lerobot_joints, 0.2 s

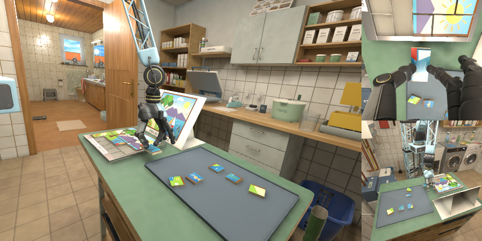R joints 14 41 -12 122 26 19 -31, 547 -221 79, 0 0 -100, 96 -28 0, 24, tips 0 -25 176, 30 95 176, 0 22 178, -30 97 176. Torso joints 621. Base. Camera 29 -651 363, 84 48 -26, 51 -86 8
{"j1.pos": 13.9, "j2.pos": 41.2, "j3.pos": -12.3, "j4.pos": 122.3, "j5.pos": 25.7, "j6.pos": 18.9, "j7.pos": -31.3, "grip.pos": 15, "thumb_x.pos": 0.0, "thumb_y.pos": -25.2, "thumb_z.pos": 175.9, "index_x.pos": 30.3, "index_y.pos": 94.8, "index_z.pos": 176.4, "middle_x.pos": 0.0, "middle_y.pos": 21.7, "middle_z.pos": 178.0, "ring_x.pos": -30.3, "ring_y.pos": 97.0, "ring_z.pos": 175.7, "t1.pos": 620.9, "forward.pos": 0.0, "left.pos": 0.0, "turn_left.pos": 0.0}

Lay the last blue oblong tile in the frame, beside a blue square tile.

{"j1.pos": 9.7, "j2.pos": 40.1, "j3.pos": -11.6, "j4.pos": 126.0, "j5.pos": 26.4, "j6.pos": 16.4, "j7.pos": -28.4, "grip.pos": 6, "thumb_x.pos": 0.0, "thumb_y.pos": -18.1, "thumb_z.pos": 173.8, "index_x.pos": 30.3, "index_y.pos": 94.7, "index_z.pos": 176.5, "middle_x.pos": 0.0, "middle_y.pos": 9.7, "middle_z.pos": 174.2, "ring_x.pos": -30.3, "ring_y.pos": 96.9, "ring_z.pos": 175.8, "t1.pos": 620.9, "forward.pos": 0.2, "left.pos": 0.0, "turn_left.pos": 0.0}
